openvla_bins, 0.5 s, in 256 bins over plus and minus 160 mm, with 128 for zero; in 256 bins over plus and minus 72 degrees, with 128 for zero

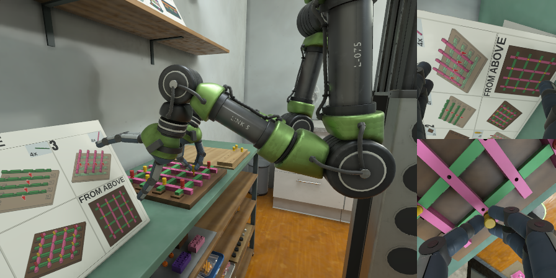R -56 95 764, 8 96 26, 87 -20 45, 2, tips 0 -10 146, 12 11 147, -12 9 147. L -194 67 501, -81 51 29, 55 83 6, 126, tips 0 75 145, 12 -74 147, -12 -74 147. Base. Camera 336, 0 -98 -21

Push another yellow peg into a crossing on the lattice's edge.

127 131 127 128 128 128 0 128 128 128 128 128 128 128 128 128 128 128 128 128 128 128 255 128 128 128 128 128 128 128 128 128 128 128 128
